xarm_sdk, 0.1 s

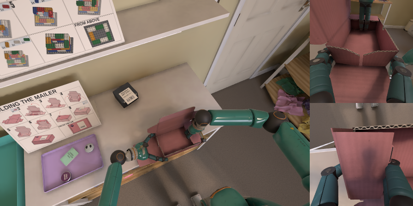R 460 -107 21, 0 -1 -100, 4 100 -1, 17, tips 0 -20 144, 12 14 143, -12 14 144. L 473 98 41, -2 -90 -44, -100 2 0, 126, tips 0 77 144, 12 -77 145, -12 -76 146. Base. Camera 285 199 891, 45 -19 -87, -41 -91 -1
right.set_servo_cartesian([460.5, -106.7, 20.8, -179.4, 0.0, 177.5])
right.set_gripper_position(112)
right.move_thumb(0.0, -19.6, 144.1)
right.move_index(11.5, 13.9, 143.2)
right.move_middle(-11.5, 14.3, 143.9)
left.set_servo_cartesian([472.8, 97.6, 41.2, 179.5, -64.0, -90.7])
left.set_gripper_position(850)
left.move_thumb(0.0, 77.5, 144.0)
left.move_index(11.5, -77.4, 145.4)
left.move_middle(-11.5, -75.8, 145.7)
base.move(0.0, 0.0, 0.0)

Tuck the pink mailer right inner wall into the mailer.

right.set_servo_cartesian([460.5, -106.1, 19.7, -180.0, -0.1, 177.4])
right.set_gripper_position(1)
right.move_thumb(0.0, 0.1, 135.1)
right.move_index(11.5, 7.9, 142.2)
right.move_middle(-11.5, 7.6, 142.3)
left.set_servo_cartesian([472.9, 97.4, 40.8, 179.5, -64.0, -90.7])
left.move_thumb(0.0, 75.4, 145.2)
left.move_index(11.5, -76.2, 146.0)
left.move_middle(-11.5, -74.6, 146.7)
base.move(0.0, -0.2, 0.0)
